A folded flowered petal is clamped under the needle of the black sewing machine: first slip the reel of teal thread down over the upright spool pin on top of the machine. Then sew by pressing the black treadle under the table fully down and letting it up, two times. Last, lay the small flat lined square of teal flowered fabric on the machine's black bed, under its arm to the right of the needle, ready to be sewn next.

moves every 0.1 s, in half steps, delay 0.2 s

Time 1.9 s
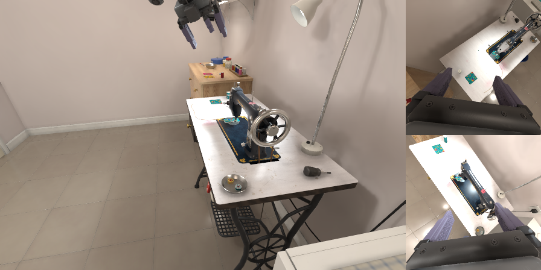C530 R505511422540583538591468473094e419415367 L521511585540583462437495423094e425457637

hold
B500496500
B500484500
B499469500
B498456500
B498448501
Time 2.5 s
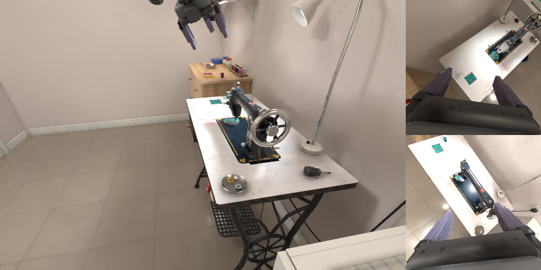C530 R506512416541583538591468473094e420415360 L522511579541583462437495423094e426457631

B499444501
B499445500
B499451500
B499461500
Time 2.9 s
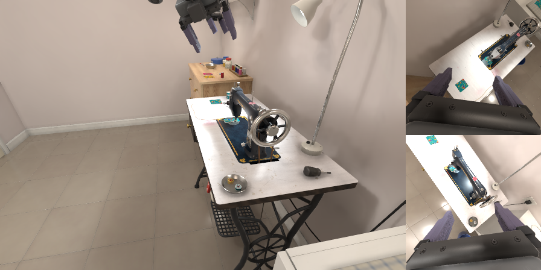C530 R510511392541583538591468473094e424415336 L526511554541583462437495423094e429457607

B499475500
B500490500
hold
hold
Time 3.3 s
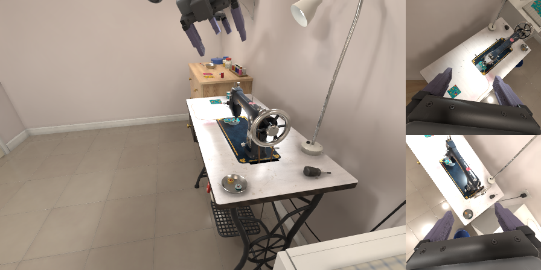C530 R512511379540583538591468473094e426415324 L527512542541583462437495423094e431457595

hold
hold
hold
L502502510500494497500
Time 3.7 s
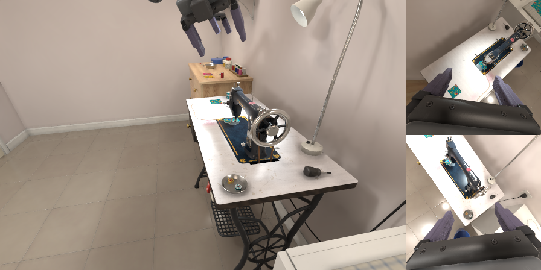C530 R512511381540583538591468473094e426415325 L527511543541583462437495422094e431457595

L504504522500486497500
L505508537500478494500
L506508545499470492500
L504510549499468492500
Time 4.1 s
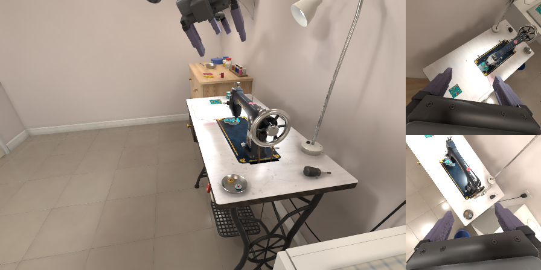C530 R512511380540583538591468473094e426415325 L528512547546582466445497417094e427458597

L507508552501468490500
L509508550501466490500
L506510551499466492500
L506508551499466492500
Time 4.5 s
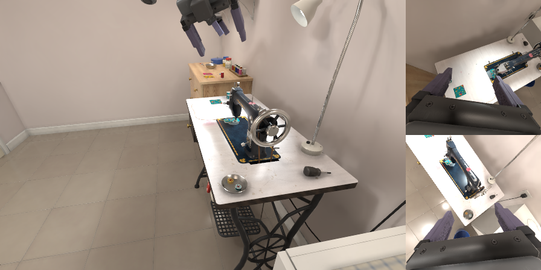C530 R512511380540583538591468473094e426415325 L530514559559578480468500405094e419459600

L506508551501466490500
L506510551501468490500
L505510552501468490500
L505508552501466490500
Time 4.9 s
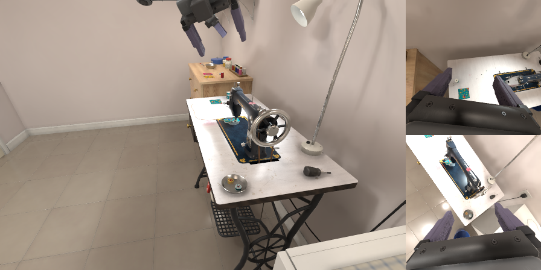C530 R512511380540583538591468473094e426415325 L531516570567574496493501400094e414460601

L504508549499468492500
L503508548499470492500
L503508545501472493500
L502506534500478494500
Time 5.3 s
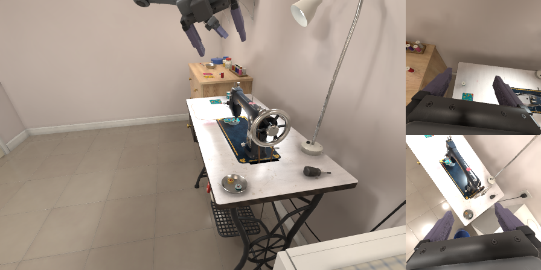C530 R512511380540583538591468473094e426415325 L532518581571569513517500402094e411462601

L503504521501486496500
L501502511501492499500
hold
L500500500
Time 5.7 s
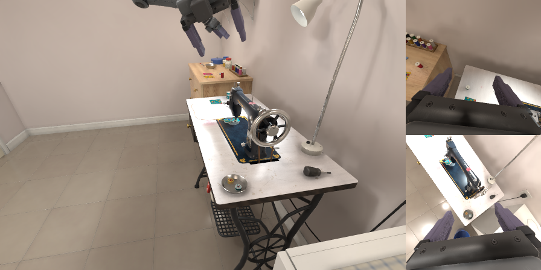C530 R512511380540583538591468473094e426415325 L532519587571567522529500404094e410463601

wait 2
R500504500 L500504500
R500512500e500512500 L500512500e499514499
R500520500e500522500 L500520500e497524500
R500526500e500528500 L499526499e499530501
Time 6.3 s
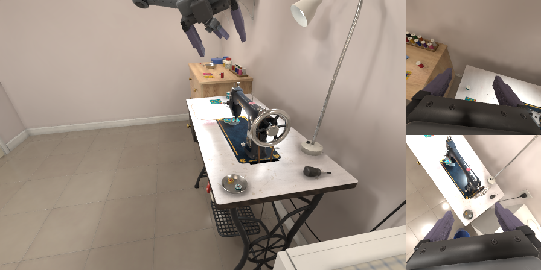C530 R512513380541583538591468473094e426416325 L532520587571567522530500404094e410464601

R500532500e500534500 L500532500e499534501
R500542500e500540500 L501540501e500540500
R500548500e503544500 L500548500e500542500
R500550500e503546500 L501550499e499544499
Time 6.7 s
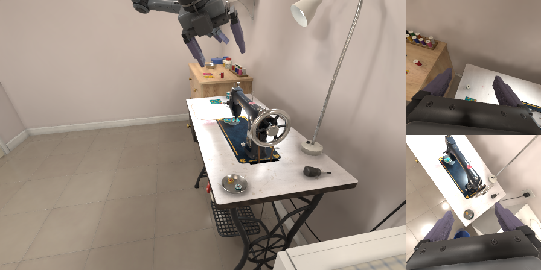C530 R512520380540583538591468473094e426423325 L532528587571567522529500404094e410472601

R499548499e501544501 L500548500e499542499
R500542500e500540500 L500542500e499540501
R500540500e500540500 L500538500e499540501
R500540500e499540499 L500538500e499540501
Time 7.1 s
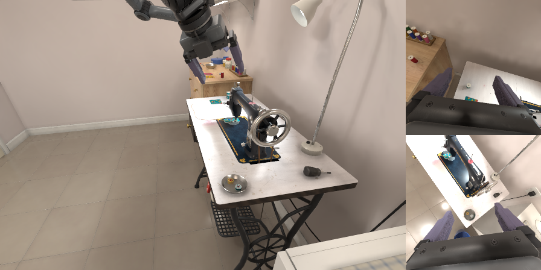C530 R512531380540583538591468473094e427433325 L532539587571567522529500404094e410482600

R501540499e500540500 L500542500e497540500
R500538500e500538500 L500540500e499540499
R500536500e500536500 L500536500e499538501
R499540499e499540499 L500540500e499540501
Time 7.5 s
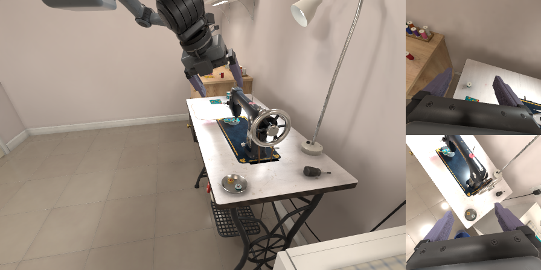C530 R512540381540583538591468473094e427442325 L532548587571567522529500404094e410491600

R500540500e499542499 L500540500e499540501
R500540500e500542500 L500542500e500540500
R500542500e500540500 L500540500e499540501
R500542500e500542500 L500542500e499542501
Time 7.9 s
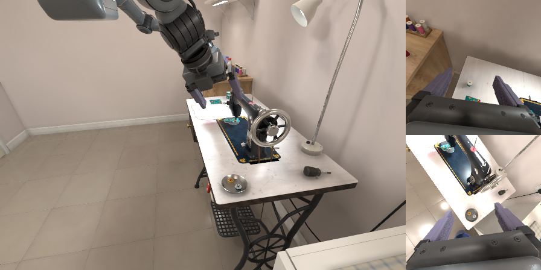C530 R512549380540583538591468473094e426451325 L532557587571567522529500404094e410500600

R500544500e500542500 L500542500e499544499
R500540500e500540500 L500540500e499540499
R500536500e500536500 L500538500e499536501
R500536500e499538499 L500536500e499538501
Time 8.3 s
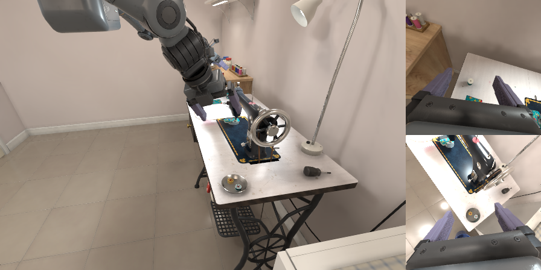C530 R512558380540583538591468473094e427460325 L532566587571567522529500404094e410509600

R500540500e500540500 L500538500e499540501
R500540500e500540500 L500540500e499540501
R499542499e500542500 L500542500e500542500
R500540500e500542500 L500540500e500542500
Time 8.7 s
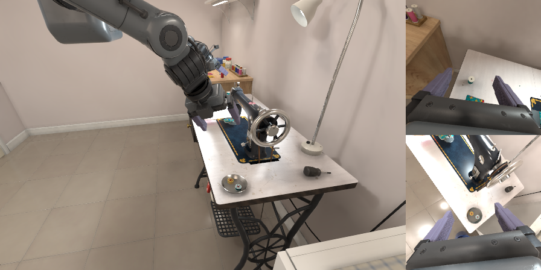C530 R512567380540583538591468473094e427469325 L532575587571567522529500404094e410518600

R500540500e500542500 L500540500e500542500
R500542500e500542500 L500542500e500540500
R500542500e500540500 L500542500e500540500
R500540500e500540500 L500540500e500540500
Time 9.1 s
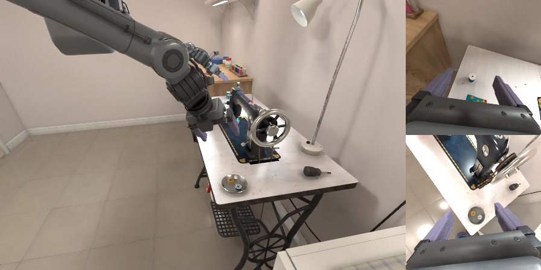C530 R512576380540583538591468473094e426479325 L532584587571567522529500404094e410527600

R500538500e500540500 L500538500e499540501
R500534500e497538500 L500536500e499540501
R500528500e496536499 L500528500e499536501
R500520500e497524500 L500518500e499526501
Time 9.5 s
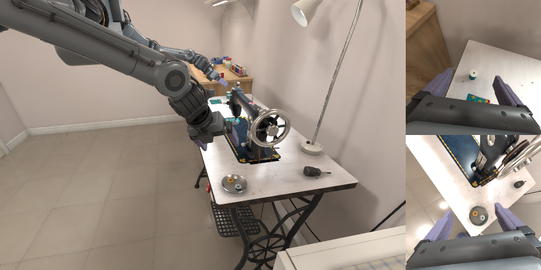C530 R512585380540583538591468473094e426487325 L532593587571567522529500404094e410536600

R501512501e500512500 L501512501e499512501
hold
hold
hold
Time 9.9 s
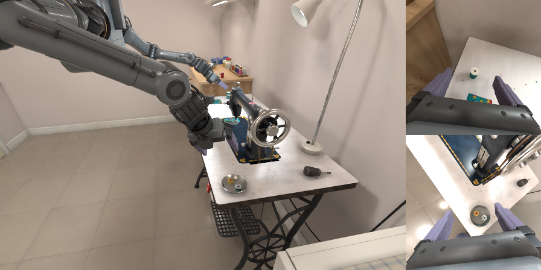C530 R512588380540583538591468473094e426491325 L532595587571567522529500404094e410539601

hold
L505516497500500500494
L513534498500500500482
L523550499
L527560500500500500469
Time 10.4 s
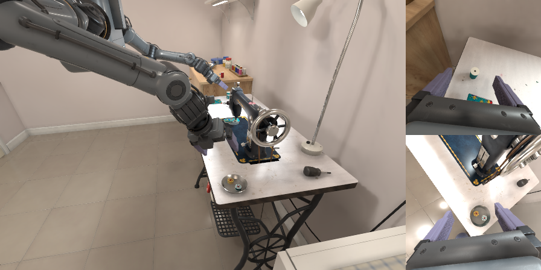C530 R512588381540583538591468473094e426491325 L533598587571567522529500404094e412541599

R500500500 L527558503
L527548505501500499483
L524534506
L517524505
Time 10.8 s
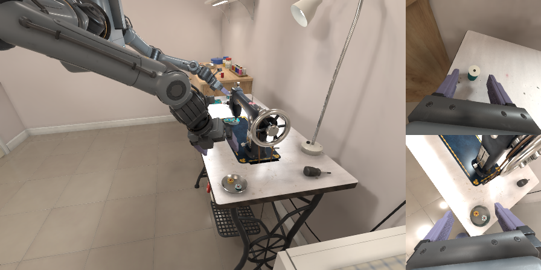C530 R512588380540583538591468473094e426491325 L539610587571567522529500404057e417546594

L510512504
hold
hold
L499500499500500500460
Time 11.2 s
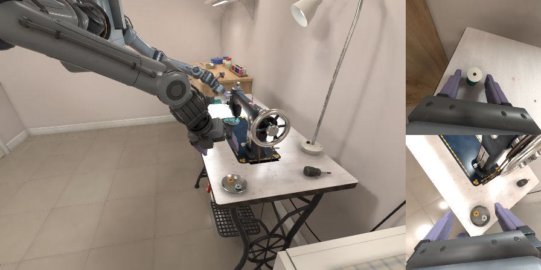C530 R512588380540583538591468473094e426491325 L543614588571567522529500404055e420547592

L499500499500500500460
L500500500500500500460
hold
hold
L500500500499500501460
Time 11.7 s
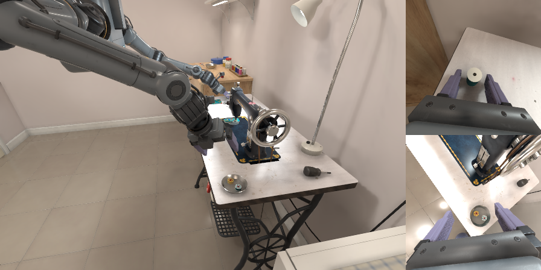C530 R512588380540583538591468473094e426491325 L542614588571567522529500404040e420547592

hold
hold
L500498500
L500486500
L500468500
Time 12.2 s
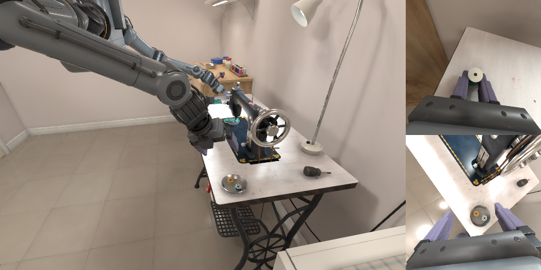C530 R512588380540583538591468473094e426491325 L542614588571567522529500404025e420547592

L499448499
L497436495
L495434485
L495442479
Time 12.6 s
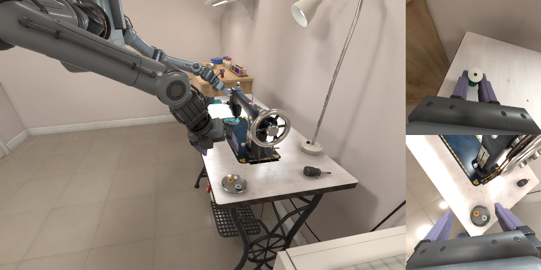C530 R512588380540583538591468473094e426491325 L542605587571567522529500404025e419544595

L495458482
L497472489
L498486496
L499496499
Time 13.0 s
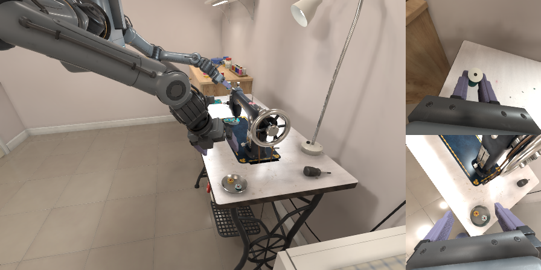C530 R512588380540583538591468473094e426491325 L541594584571567522529500404025e418542597

hold
hold
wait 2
L497488482500502500500
L492476461500506500500
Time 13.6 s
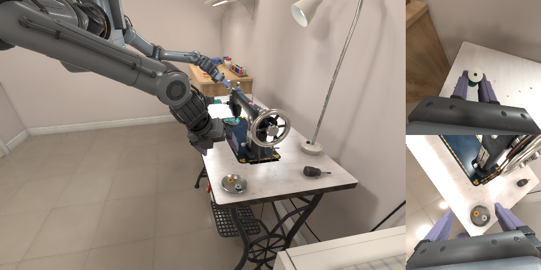C530 R512588380540583538591468473094e426491325 L541593583571567522529500404025e418542597

L485462441500508500500
L480452426500510500500
L480444418500512500500
L479444415500512500500e513512488
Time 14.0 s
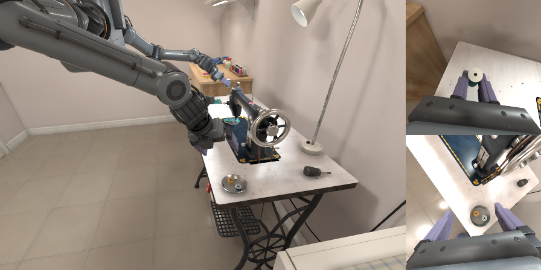C530 R512588380540583538591468473094e426491325 L538587573572567519525500403025e418541597

L479444415500512500500
L478444413500512500500
L479442415500512500500
R500500500 L479444415499512501500
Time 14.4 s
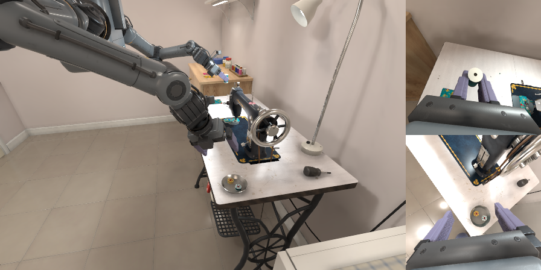C530 R512588380540583538591468473094e426491325 L533574554574567512516500401025e423544593

L479444412499512501500e567494463
L479446412500512500500e576462474
L485452412500512500500e583424488
L488460411500512503500e586390496
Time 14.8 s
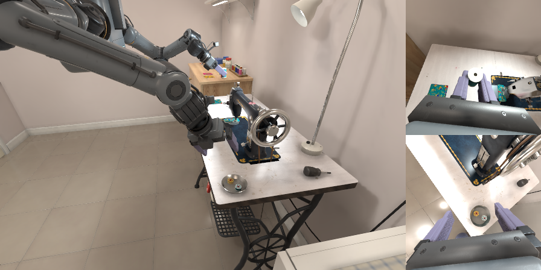C530 R512588380540583538591468473094e426491325 L528561535575566504506500400025e436541587

L490468408500512503500e581386487
L494476404500512503500e576400466
L498484397499514501500e567420452
L502490392500514500500e562430445
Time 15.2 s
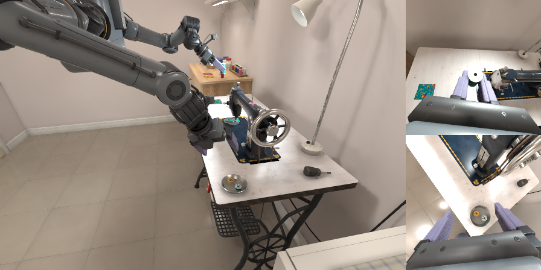C530 R512588381540583538591468473094e426491325 L525553515575567498497500400025e454519583

L505496392500514500500e556430437
L508500395500514500500e548430433
L507502396499512501500e545432428
L507500396499512501500e536456423
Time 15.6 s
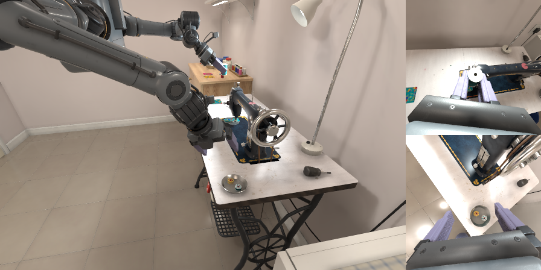C530 R512588380540583538591468473094e426491325 L526551491574567491487500401025e466503569

L508500395500514500500e531486423
L506502393500514500500e527500422
L507500399499514499500e520502429
L507500407499512499500
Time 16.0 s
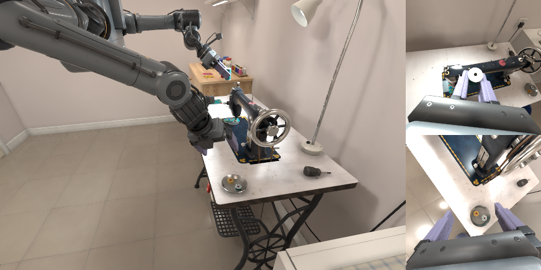C530 R512588380540583538591468473094e426491325 L528552468572567483477500403025e473497551

L506500427500510500500
L501500450500506500500
L500500476
L501500493500502500500
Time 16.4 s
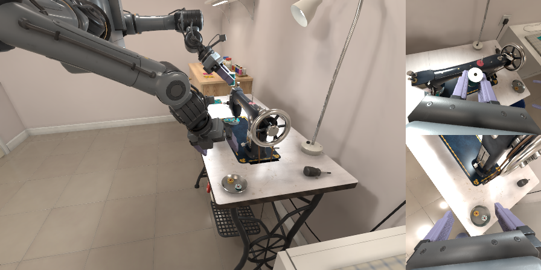C530 R512588380540583538591468473094e426491325 L529552449571567478470500405025e476497538

hold
hold
L514500494
L530502487
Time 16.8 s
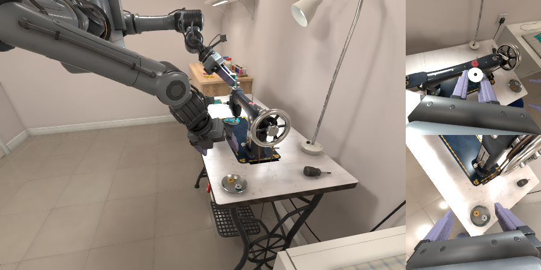C530 R512588380540583538591468473094e426491325 L529552448570567477468500405025e476497538

L546504482
L557504478
L561502477
L555502477
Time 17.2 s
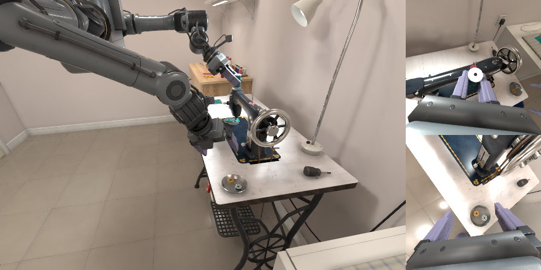C530 R512588380540583538591468473094e426491325 L537553444570567477469500405025e476498533

L543500482
L526500489
L512500495
hold
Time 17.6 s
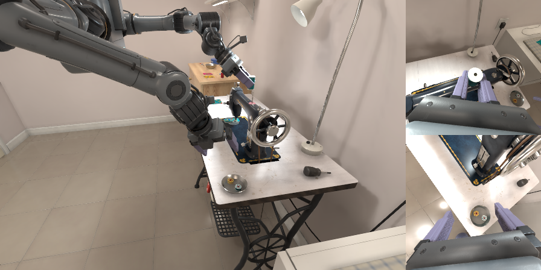C530 R512588380540583538591468473094e426491325 L548553440570567477468500405025e476498527

L500500500
hold
L500502500
L499508499
L500514497
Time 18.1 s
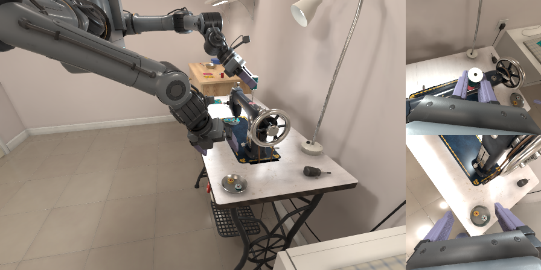C530 R512588380540583538591468473094e426491325 L549553439570567477468500405025e476498527

L500520497
L500528500
L500538500
L500546500
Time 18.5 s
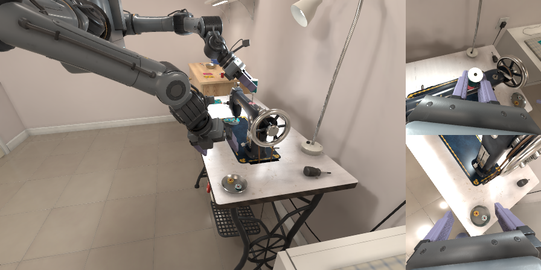C530 R512588380540583538591468473094e426491325 L549558439570567477468500405025e476500526

L500544500
L500534500
L500520500
hold
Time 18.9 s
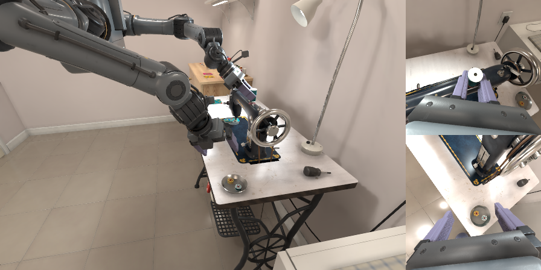C530 R512588380540583538591468473094e426491325 L549567439570567477468500405025e476505526

hold
L500504500501500501530
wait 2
L500504500500500500500
hold
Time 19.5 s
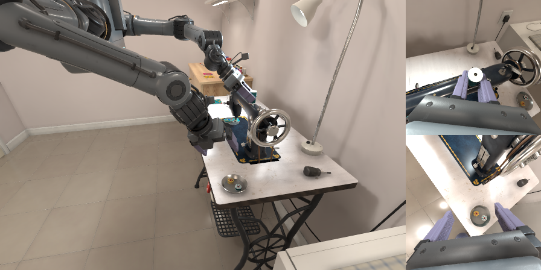C530 R512588380540583538591468473094e426491325 L549567439571567477468500405026e476505526

hold
hold
hold
R497500503501504501497 L492492503
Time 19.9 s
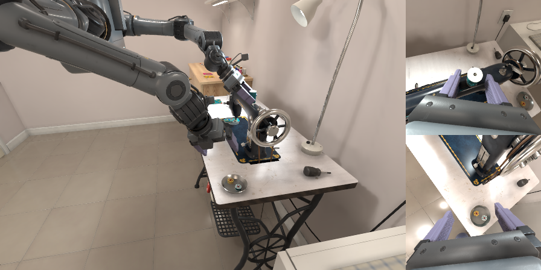C530 R512588380540583538591468473094e426491325 L549568439571567477468500405055e476505526

R492500509502510504500 L476478508
R485500516503520505500 L464464519
R480500522505528507500 L457454534
R476500527505532510489 L456448549
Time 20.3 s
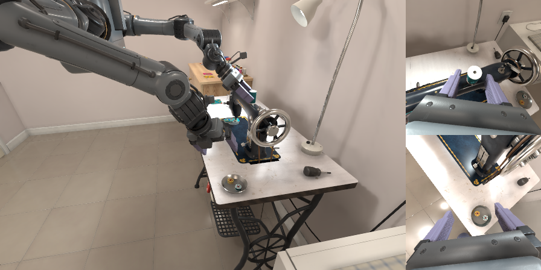C530 R511588382541584537590470468094e425491324 L545564440571567476468500405055e476503530

R475500528505534510500 L462446567
R475498528505534510495 L468446578
R473500527505534510500 L469446583e486466579
R476500527505534510494 L469446583
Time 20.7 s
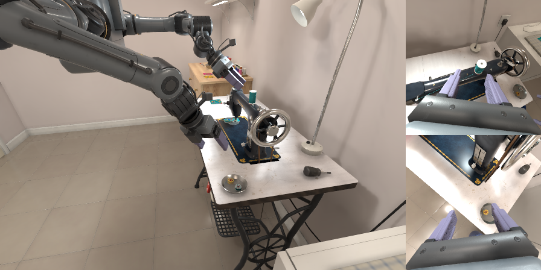C530 R505587388544585529580478445075e425491325 L536553453571567476468500405055e475498545

R476500527505534510500 L470446585501498501500
R475502528505534510494 L471450587
R472504529506534511500 L473450588500496500500e464468577
R471506530506536511493 L474454592499494501503e456456576
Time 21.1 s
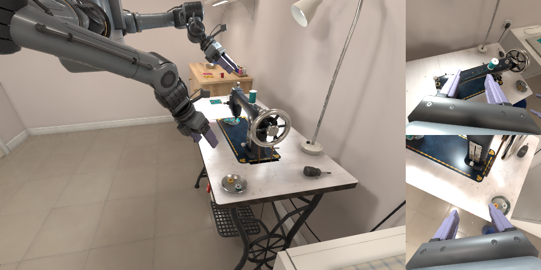C530 R500587394544587521564486425063e429494325 L530541471571567477469500405055e469491562

R471510533505536510500 L476456594500492503500e449436570
R468520539505534510489 L479460596501490501504e444444566
R463530545508534509500 L482460596501490501500e437448565
R458548551507530507488 L482464596500488503505e436462563
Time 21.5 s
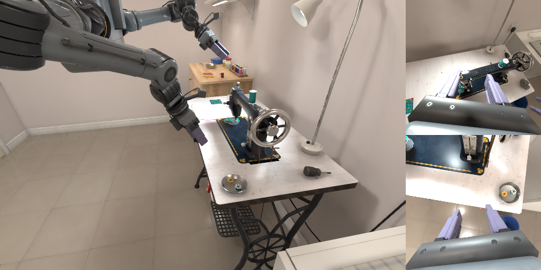C530 R493589401542590513543494410049e436503327 L524530491572567480474500404055e458480579

R458566556504522504500 L483466597500486503500e438480558
R464580556504512501490 L485470599501486501500e434482554
R470586551504500496500 L486470597501486501500e429478550
R473588543502494494490 L484470593499486501505e430486545
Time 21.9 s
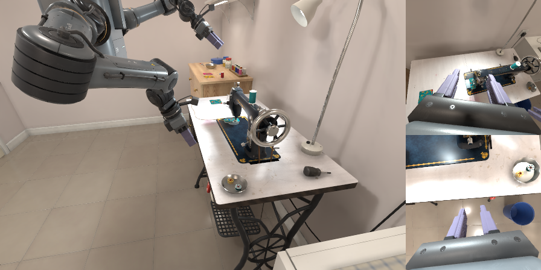C530 R485601413540591510525500403026e445519333 L520523513572568487483500401062e444473592

R474586538501492493500 L484470590499486501500
R477584538502490491495 L486470592501486501500
R478584537502490491500 L484470596501486501500e434498532
R482576532501492493495 L485468599501486501505e430496531
